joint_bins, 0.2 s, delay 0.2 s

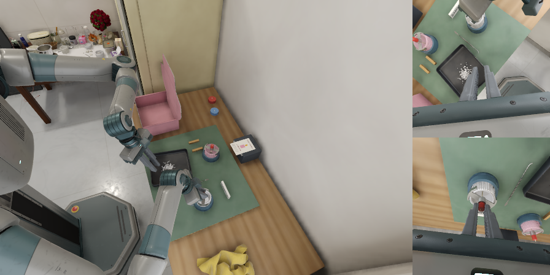R joints 51 43 -69 108 -143 77 -119, 663 -238 105, 48 1 -88, -1 100 0, 15. L joints 73 11 -87 118 55 -92 60, 498 -94 206, 29 -19 -94, -69 -72 -7, 15. Torso joints 824. Base. Camera 488 -554 989, 27 54 -80, 92 -38 6

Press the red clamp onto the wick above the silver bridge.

127 128 127 126 127 126 128 0 128 128 128 127 128 128 127 31 128 128 128 128
